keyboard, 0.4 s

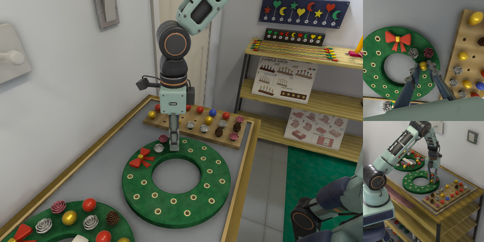R -16 410 464, 0 100 0, 1 0 100, 24. Base. Camera 471, 1 59 81, 100 -1 0

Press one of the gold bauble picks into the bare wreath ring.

> d1 r1 z10
